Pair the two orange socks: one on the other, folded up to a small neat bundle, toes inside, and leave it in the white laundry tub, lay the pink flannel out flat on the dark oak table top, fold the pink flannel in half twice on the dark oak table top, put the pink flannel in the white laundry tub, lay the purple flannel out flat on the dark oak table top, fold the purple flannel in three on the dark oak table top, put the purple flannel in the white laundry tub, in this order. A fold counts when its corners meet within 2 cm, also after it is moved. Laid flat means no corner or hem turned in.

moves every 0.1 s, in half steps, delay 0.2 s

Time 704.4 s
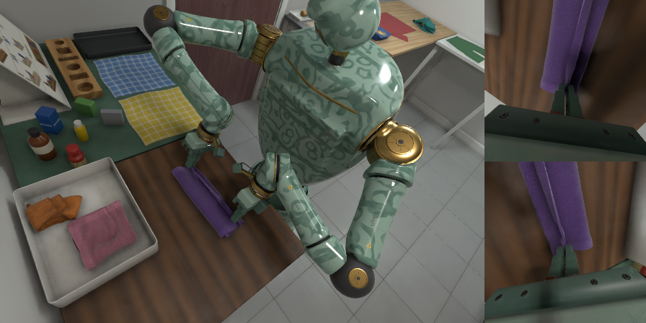C551 R490670372470592473431460440005e459591434 L528672332469591474569541560005e587632288

R506500506 L505500503
R508500507 L507502504
R508500507 L505500503
hold
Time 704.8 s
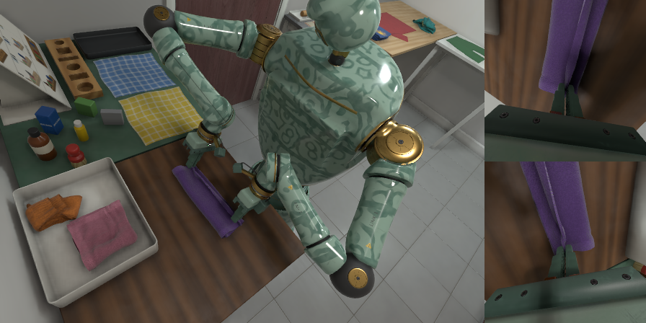C551 R491670373470592473431460440005e459591434 L529672333469591474569541560005e587633288

hold
hold
R504496505502500501522 L505498503498498499521
R508492507 L510492506
R511478509503502499500 L513478510500500500500e490488497
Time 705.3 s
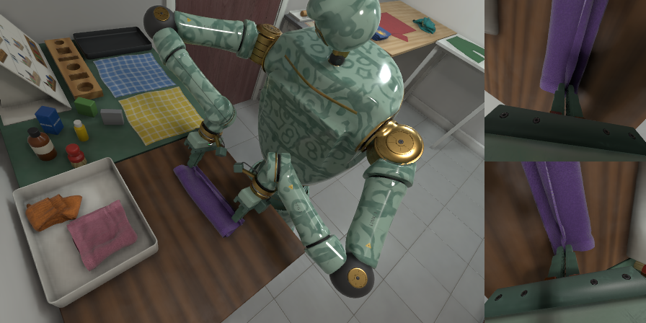C551 R491670374470592473431460440005e460591434 L529672333469591474569540560008e587632288

R513464510505504496500 L514464511502498501500e485476494
R508454507506514490500 L509454505508488498500e481458489
R499450502506526482500 L501450498516476496500e483448485
R489456498505544475500 L494456490523462493500e491450483
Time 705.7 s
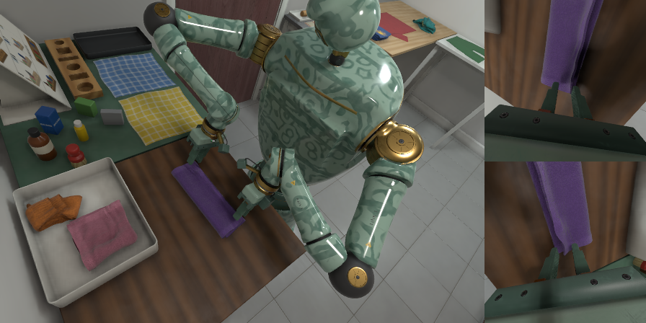C551 R493665376471593477428463441027e460586435 L532667335469592474568540562026e584627286

R482464494505556473500 L491464483529450490500
R479470492505562473500 L489466479530444488500
R479470492505564475500 L489468479530444485500
R479470492508562479500 L488470481526446483500
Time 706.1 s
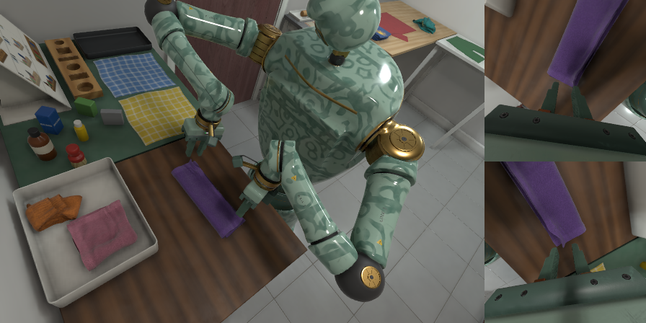C551 R490656375484598488407481468027e459586440 L530658332481597484546523586026e583616283

R482474491511556481500 L490472482522448483500e497466493
R487480495508544486500 L492478486514460488500
R492486498505528491500 L495486492510474492500
R497492498502514497500 L498492496505488496500
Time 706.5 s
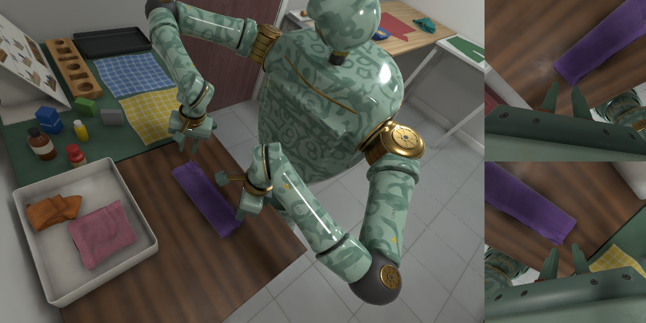C551 R486650373498600498401498511027e459587441 L528652328496600498510503599026e583609281

hold
R500500500
L502500501
hold
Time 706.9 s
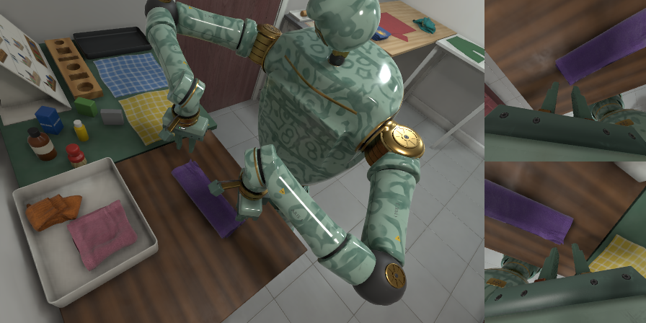C551 R485649373501600500402501520027e459587441 L527651327499600501502499600026e583608281

hold
R502508501499508502482 L502500501497496501500
R503518499497520505500 L502502501497492501500
R503532499493536512500 L499504502498488503500
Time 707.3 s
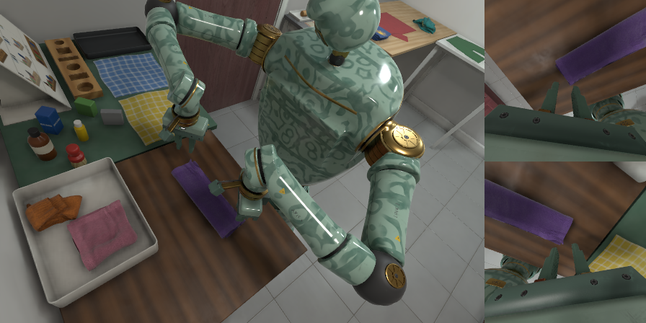C551 R485649373500600500402500521025e459587441 L527651327499600500502500600026e583607281

R504546498489548514500e497524501 L499508502496484507500
R505552499485554514500e498532503 L501508503495480509500
R505554499483554513500 L501508503495478509500
R508554502487546511500 L501508503495478509500
